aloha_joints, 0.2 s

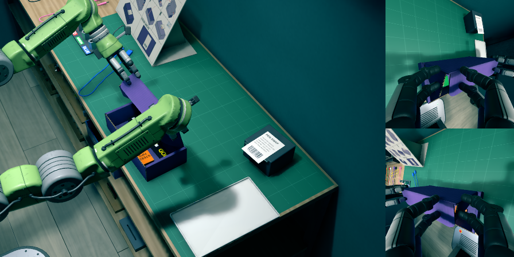R joints 5 23 50 41 80 -120 129, 673 -97 997, 25 60 -76, 20 -80 -56, 40, tips 18 -26 146, 18 30 146, -18 25 146, -18 -27 146. L joints 8 13 72 23 75 -112 123, 662 126 997, 30 -58 -76, -13 -81 57, 36, tips 18 27 146, 18 -26 146, -18 -28 146, -18 27 145. Torso joints 686. Base. Camera 230 -986 2033, 35 58 -73, 86 -51 0
[0.145, 0.223, 1.261, 0.401, 1.300, -1.955, 2.145, 0.29, 0.018, 0.027, 0.146, 0.018, -0.026, 0.146, -0.018, -0.028, 0.146, -0.018, 0.027, 0.145, 0.095, 0.404, 0.867, 0.708, 1.393, -2.099, 2.253, 0.32, 0.018, -0.026, 0.146, 0.018, 0.030, 0.146, -0.018, 0.025, 0.146, -0.018, -0.027, 0.146, 0.686, 0.000, 0.000, 0.000]

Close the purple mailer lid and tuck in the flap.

[0.112, 0.211, 1.272, 0.405, 1.271, -1.971, 2.144, 0.30, 0.018, 0.027, 0.146, 0.018, -0.026, 0.146, -0.018, -0.029, 0.146, -0.018, 0.029, 0.146, 0.085, 0.398, 0.875, 0.706, 1.387, -2.136, 2.235, 0.19, 0.018, -0.024, 0.145, 0.018, 0.021, 0.145, -0.018, 0.021, 0.145, -0.018, -0.021, 0.144, 0.686, 0.000, 0.000, 0.000]
